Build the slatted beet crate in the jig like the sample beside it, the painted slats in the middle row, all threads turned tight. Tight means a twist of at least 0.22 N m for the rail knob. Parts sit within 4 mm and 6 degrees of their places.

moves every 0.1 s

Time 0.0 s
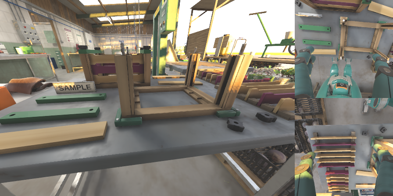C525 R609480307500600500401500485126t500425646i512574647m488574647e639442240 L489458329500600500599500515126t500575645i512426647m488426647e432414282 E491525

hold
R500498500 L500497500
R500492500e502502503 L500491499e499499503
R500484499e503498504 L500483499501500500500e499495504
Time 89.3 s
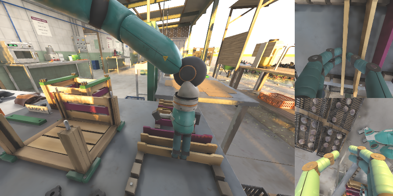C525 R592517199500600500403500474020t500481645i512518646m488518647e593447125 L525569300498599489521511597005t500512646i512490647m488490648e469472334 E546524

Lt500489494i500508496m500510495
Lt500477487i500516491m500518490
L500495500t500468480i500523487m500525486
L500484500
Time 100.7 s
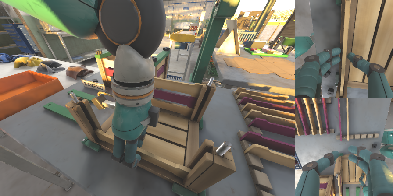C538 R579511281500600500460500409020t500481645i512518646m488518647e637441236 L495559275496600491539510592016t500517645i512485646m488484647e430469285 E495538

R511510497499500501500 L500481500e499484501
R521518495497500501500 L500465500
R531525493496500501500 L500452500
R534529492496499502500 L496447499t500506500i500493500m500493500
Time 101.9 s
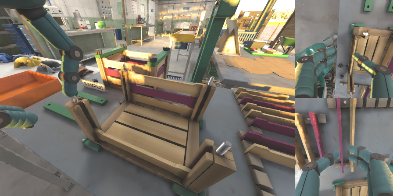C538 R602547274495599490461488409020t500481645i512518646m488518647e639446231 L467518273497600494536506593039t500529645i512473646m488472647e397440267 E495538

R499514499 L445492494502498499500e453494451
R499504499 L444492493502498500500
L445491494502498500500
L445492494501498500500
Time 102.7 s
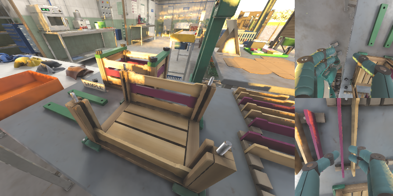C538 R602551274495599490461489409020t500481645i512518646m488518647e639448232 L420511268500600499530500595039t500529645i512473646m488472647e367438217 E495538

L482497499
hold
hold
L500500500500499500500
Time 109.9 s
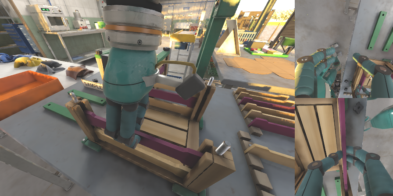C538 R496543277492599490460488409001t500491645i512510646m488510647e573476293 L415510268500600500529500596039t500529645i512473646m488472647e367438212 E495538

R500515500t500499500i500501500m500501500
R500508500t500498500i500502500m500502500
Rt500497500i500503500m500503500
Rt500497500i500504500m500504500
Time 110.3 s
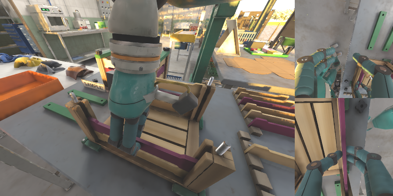C538 R496548277492599491460488409007t500488645i512512646m488512647e573478293 L415510268500600500529500596039t500529645i512473646m488472647e367438212 E495538

Rt500494500i500505500m500505500
Ri500503500
Ri500502500
R500494500
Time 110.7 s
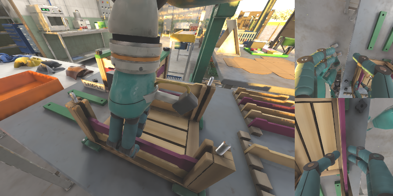C538 R496548277492599491460488409017t500482645i512516646m488517647e573478293 L415510268500600500529500596039t500529645i512473646m488472647e367438212 E495538

R500479501
R503465502
R508455504
R515453509t500499500i500501500m500501499
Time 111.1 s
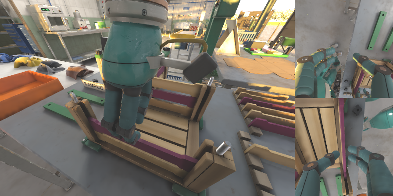C538 R498534278492599491460488409018t500482645i512517646m488517647e575470294 L415510268500600500529500596039t500529645i512473646m488472647e367438212 E495538

R526458515499500499500
R535468520
R542481525
R546491527
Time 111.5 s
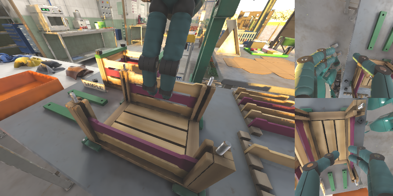C538 R510520284493599490460488409019t500481645i512518646m488518646e591461290 L415510268500600500529500596039t500529645i512473646m488472647e367438212 E495538

R547497527500499499500e542491481
R547499526
R549501523
R552501517
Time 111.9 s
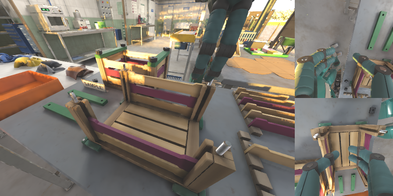C538 R534519296493599490460488409019t500481645i512518646m488518646e608458280 L415510268500600500529500596039t500529645i512473646m488472647e367438212 E495538

R553500510501500499500
R553500503
R553500494
R552500486
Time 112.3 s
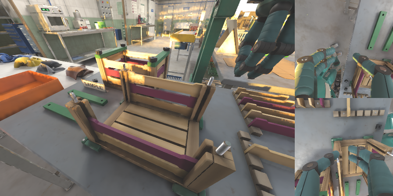C538 R557519297494599490460489409019t500481645i512518646m488518646e624455265 L415510268500600500529500596039t500529645i512473646m488472647e367438212 E495538

R549500479500500499500
R546501473
R544501468
R542503465
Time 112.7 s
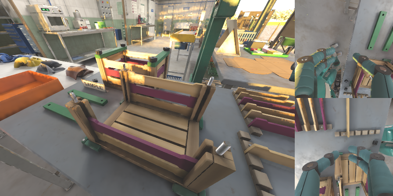C538 R578519285495599491460489409019t500481645i512518646m488518646e636447243 L415510268500600500529500596039t500529645i512473646m488472647e367438212 E495538

R540509465500499499500
R538517467
R534527471
R528537476
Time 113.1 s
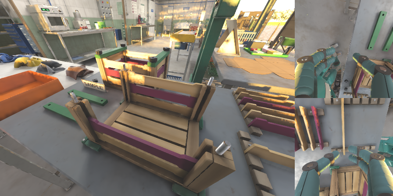C538 R594526271495599491461490408019t500481645i512518646m488518646e638437223 L415510268500600500529500596039t500529645i512473646m488472647e367438213 E495538

R520545483
R513547489
R506544495
R502533498
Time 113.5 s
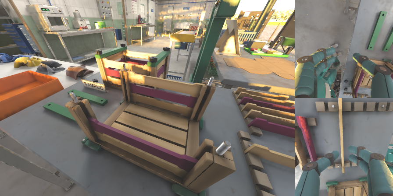C538 R601546265495599490461489408019t500481645i512518646m488518646e639441226 L415510268500600500529500596039t500529645i512473646m488472647e367438212 E495538

R500516499
R500504500
hold
hold
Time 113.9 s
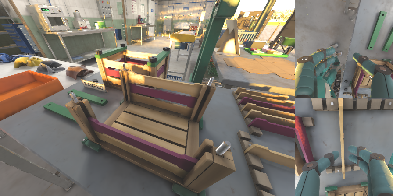C538 R601550265496599490461489408019t500481645i512518646m488518646e639444227 L415510268500600500529500596039t500529645i512473646m488472647e367438213 E495538

R499508500500501500500
R498517500
R499520499500501500500
R500519500500501500500t500504500i500496500m500497500
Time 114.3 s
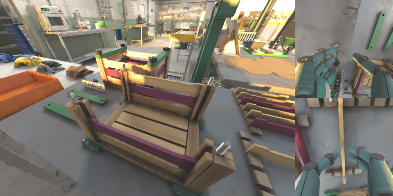C538 R600556265495599490460489409019t500481645i512518646m488518646e640448230 L415510268500600500529500596039t500529645i512473646m488472647e367438212 E495538

R500517500t500505500m500496500
R500515500t500505500i500496500e500508508
R499509500t500505500i500495500m500496500e499505506
Rt500505500m500496500e499502503
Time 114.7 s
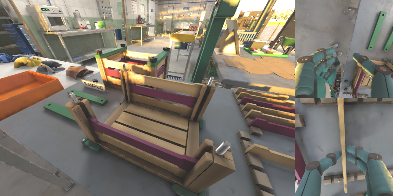C538 R600562265495599490460489409010t500487645i512513646m488514646e640452233 L415510268500600500529500596039t500529645i512473646m488472647e367438212 E495538

Rt500505500i500495500m500496500
Rt500501500i500499500m500496500
Rt500501499m500499500
Rt500513494i500490496m500492497
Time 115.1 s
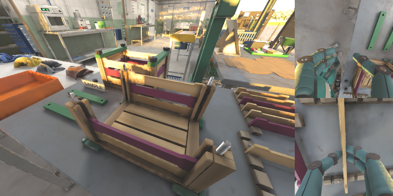C538 R600562265496599490460489409006t500488646i512512647m488511647e640451234 L415510268500600500529500596039t500529645i512473646m488472647e367438212 E495538

R500498500t500525486i500482491m500484492
R500487500t500531480i500475487m500477487
R501474500t500529481
R501464500m500477488
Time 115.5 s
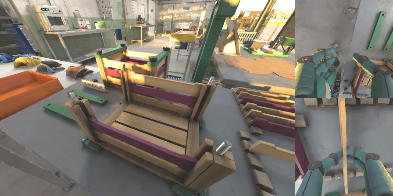C538 R600556265496599491460490409001t500492644i512510646m488510646e640448231 L415510268500600500529500596039t500529645i512473646m488472647e367438212 E495538

R500457500t500528482
R497450502
R494446506
R488448511
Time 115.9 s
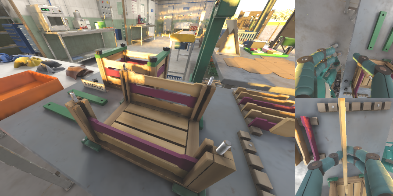C538 R599535266496599491460490409001t500492644i512510646m488510646e638437221 L415510268500600500529500596039t500529645i512473646m488472647e367438213 E495538

R481452517
R472460524499500500500
R466470530
R462481533
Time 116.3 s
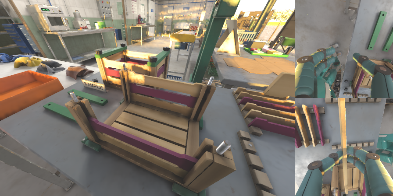C538 R588517276496599490460489409001t500492644i512510646m488510646e638439229 L415510268500600500529500596039t500529645i512473646m488472647e367438213 E495538

R461489533e491522553
R466495529e486516548
R469498525e485514541
R464501524
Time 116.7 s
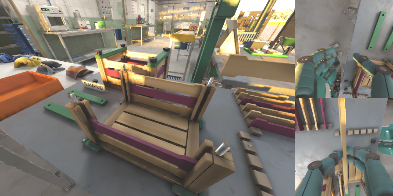C538 R573515289496599490459489409001t500492644i512510646m488510646e633448249 L415511268500600500529500596039t500529645i512473646m488472647e367438213 E495538

R455501525
R448499521
R445500513
R445500503
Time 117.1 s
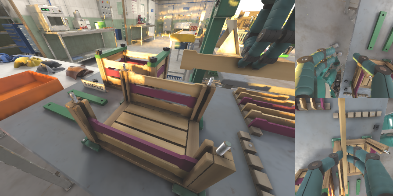C538 R551515298496599490459489409001t500492644i512510646m488510646e620455270 L415510268500600500529500596039t500529645i512473646m488472647e367438212 E495538

R445500495
R446500487e461503530
R448500480
R450500475500500500500
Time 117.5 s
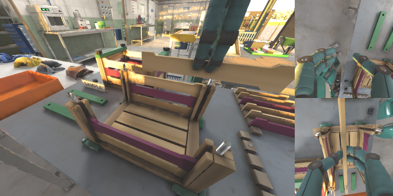C538 R527515294496599490459489409001t500492644i512510646m488510646e602457284 L415510268500600500529500596039t500529645i512473646m488472647e367438213 E495538

R451499472
R452500471
R453501472
R457503475
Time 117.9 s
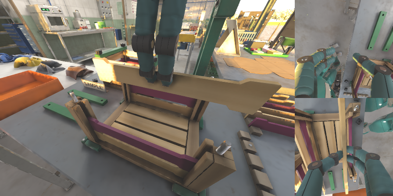C538 R506515282496599491459490409001t500492644i512510646m488510646e582458293 L415510268500600500529500596039t500529645i512473646m488472647e367438213 E495538

R465505480
R480504488
hold
hold
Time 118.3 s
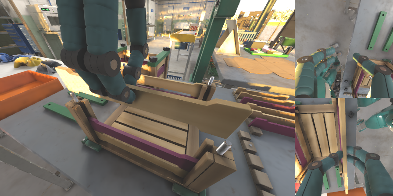C538 R496516277496599491459490409001t500492644i512510646m488510646e571459295 L415510268500600500529500596039t500529645i512473646m488472647e367438213 E495538

hold
hold
Rt500527483i500475486
hold
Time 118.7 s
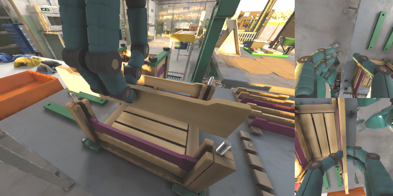C538 R496516277495599491459490409001t500492644i512510646m488510646e571459295 L415510268500600500529500596039t500529645i512473646m488472647e367438213 E495538

hold
R500505501499500499500
R500511501499500497500
R500514501499500496500
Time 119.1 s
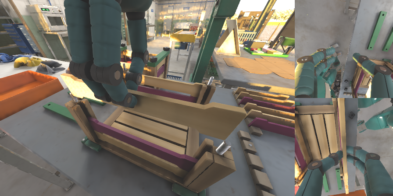C538 R496519277498599489459490409001t500491644i512510646m488510646e570460295 L415510268500600500529500596039t500529645i512473646m488472647e367438212 E495538

R500514501498500497500
R500512500499500498500
R500510500
R498508502
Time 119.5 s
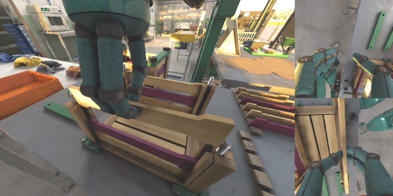C538 R496524277501599488459490410001t500491644i512510646m488510646e569463295 L415510268500600500529500596039t500529645i512473646m488472647e367438213 E495538

R496508503500499500500
R497507502500499501500
R499506501
R499503499501501501500
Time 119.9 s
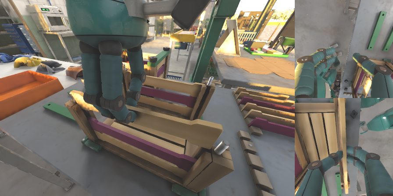C538 R495527278500599488459489409001t500492644i512510646m488510646e568465295 L415510268500600500529500596039t500529645i512473646m488472647e367438213 E495538

R499503497501503501500
R501510498501501502500
R504518499501499504500t500521489i500481491m500482491
R504521500501499503500t500507497i500493498m500494498
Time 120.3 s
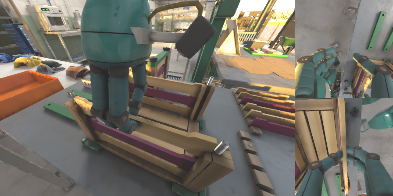C538 R496533277496599490459489410002t500491645i512510646m488510646e570468295 L415510268500600500529500596039t500529645i512473646m488472647e367438212 E495538

R502518500t500499500i500501500m500501500
R500511500t500498500i500502500m500502500
R500504500t500498500i500503500m500503500
Rt500497500i500504500m500504500
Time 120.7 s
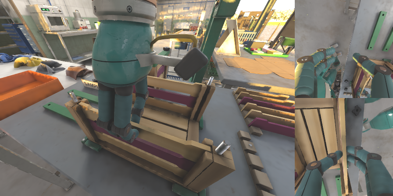C538 R496537277496599490459490409008t500488645i512513647m488513646e571471294 L415510268500600500529500596039t500529645i512473646m488472647e367438213 E495538

Rt500494500i500505500m500505500
Ri500503500m500503500
Ri500502500
R501491500
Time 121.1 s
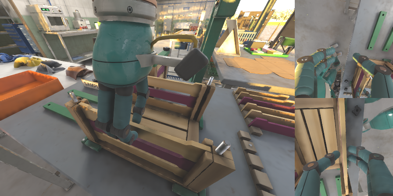C538 R496536277496599490459489409017t500483645i512517647m488517646e571471294 L415510268500600500529500596039t500529645i512473646m488472647e367438212 E495538

R502476501t500499500
R514471504t500498500i500501500m500502500
R534479508e536482494
R549490511i500501500e551487488
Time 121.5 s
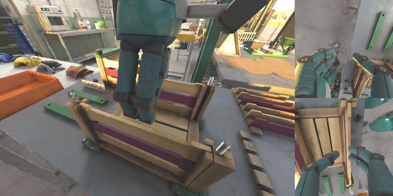C538 R503527279496599491459490409019t500481645i512517647m488518646e579465293 L415510268500600500529500596039t500529645i512473646m488472647e367438212 E495538

R554496512
R555500512
R555500513500499500500
R555500513
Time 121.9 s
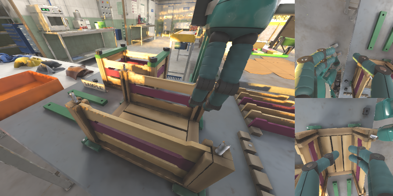C538 R531526284495599490460489409020t500481645i512518647m488518646e604462283 L415511268500600500529500596039t500529645i512473646m488472647e367438212 E495538

R555501512
R555501512
R554500513e537485463
R554500513
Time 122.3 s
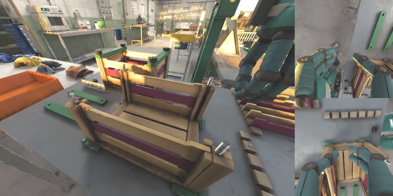C538 R555526289495599490460489409020t500481645i512518647m488518646e623457267 L415510268500600500529500596039t500529645i512473646m488472647e367438212 E495538

R555500513
R555500513
R555500513
R555501513
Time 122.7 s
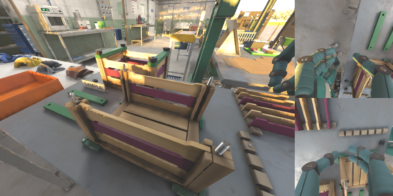C538 R579526294495599490460489409020t500481645i512518647m488518646e633452252 L415510268500600500529500596039t500529645i512473646m488472647e367438212 E495538

R555501513501499500500
R554505512
R553513512
R546525511
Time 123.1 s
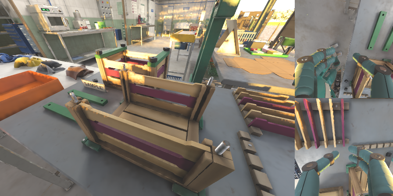C538 R603530299495599490461489409020t500481645i512518647m488518646e637449242 L415510268500600500529500596039t500529645i512473646m488472647e367438213 E495538

R536537508
R523544505e499513508
R512544503e497513512
R504532502e498513509
